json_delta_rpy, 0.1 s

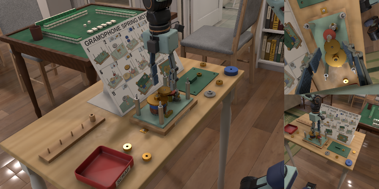R 481 -107 123, -1 -2 -100, -96 27 0, 62. Camera 189 698 611, 36 -77 -53, -92 -37 -10

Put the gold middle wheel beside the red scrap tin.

{"arm": {"position": {"x": 0.3, "y": 0.0, "z": -7.3}}}
